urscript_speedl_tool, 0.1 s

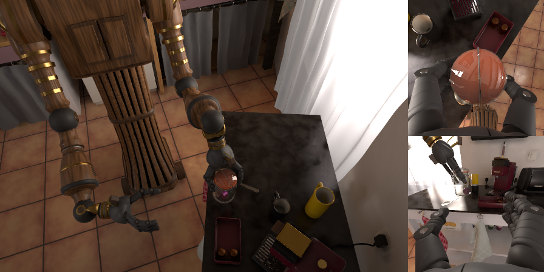R -182 869 367, 100 0 5, 5 -6 -100, 106, tips 0 -63 145, 23 61 147, 0 61 147, -23 61 147. L 60 849 449, 20 86 -47, -90 -2 -43, 75, tips 0 50 145, 23 -39 147, 0 -43 147, -23 -39 147. Camera 1870, -1 79 61, 100 2 0

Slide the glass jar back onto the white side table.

speedl(in_tool([0.000, 0.000, 0.000, 0.00, 0.00, 0.00]), a=5) # right
rq_move(39) # right
set_thumb([0.000, 0.000, 0.000]) # right
set_index([0.000, 0.000, 0.000]) # right
set_middle([0.000, 0.000, 0.000]) # right
set_ring([0.000, 0.000, 0.000]) # right
speedl(in_tool([0.006, -0.186, 0.022, 0.42, 0.03, -0.76]), a=5) # left
rq_move(133) # left
set_thumb([0.000, 0.000, 0.000]) # left
set_index([0.000, 0.000, 0.000]) # left
set_middle([0.000, 0.000, 0.000]) # left
set_ring([0.000, 0.000, 0.000]) # left
